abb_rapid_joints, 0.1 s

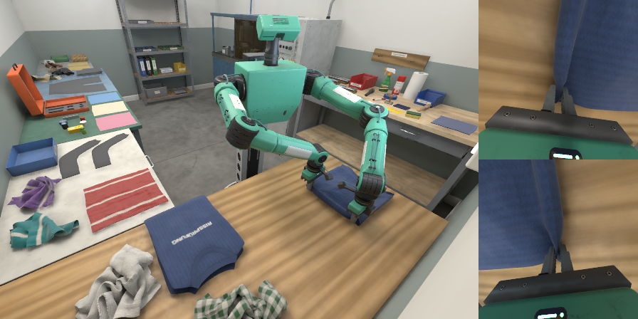R joints 87 10 -112 97 -94 61 73, 488 62 839, -3 12 -99, 26 -96 -12, 10. L joints 83 15 -105 60 89 -78 -119, 717 125 839, -3 12 -99, -26 96 12, 12. Torso joints 659. Base. Camera 1111 -554 1555, -76 29 -58, 34 94 3
T_ROB_R: MoveAbsJ [86.8,10.3,-112.3,97.4,-94.3,61.2,72.9], vmax, fine, tool0;
T_ROB_R: g_MoveTo 9.9;
T_ROB_L: MoveAbsJ [82.6,15.1,-104.9,59.6,88.5,-77.7,-118.9], vmax, fine, tool0;
T_ROB_L: g_MoveTo 12.1;
Set_torso [658.8];
Set_base [0.0,0.0,0.0];

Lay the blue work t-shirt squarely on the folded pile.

T_ROB_R: MoveAbsJ [86.6,9.9,-112.3,97.0,-94.4,61.2,73.0], vmax, fine, tool0;
T_ROB_R: g_MoveTo 4.9;
T_ROB_L: MoveAbsJ [82.4,15.7,-105.0,60.1,88.4,-77.5,-119.0], vmax, fine, tool0;
T_ROB_L: g_MoveTo 6.1;
Set_base [0.0,0.1,0.0];
